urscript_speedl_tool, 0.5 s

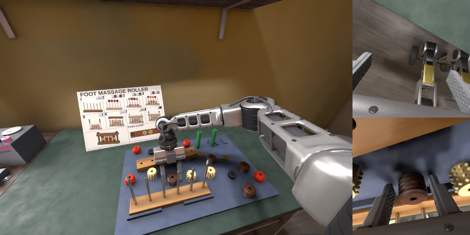R -16 447 305, 10 90 -41, 97 0 24, 50. L -366 199 -6, 0 100 0, 88 0 48, 110. Base. Camera 1215, 0 51 86, 100 0 0

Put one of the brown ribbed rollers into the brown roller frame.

speedl(in_tool([-0.009, 0.000, -0.016, 0.00, 0.00, 0.00]), a=5) # right
rq_move(179) # right
speedl(in_tool([0.000, 0.000, 0.000, 0.00, 0.00, 0.00]), a=5) # left
rq_move(0) # left
set_base([0.000, 0.000, 0.000])
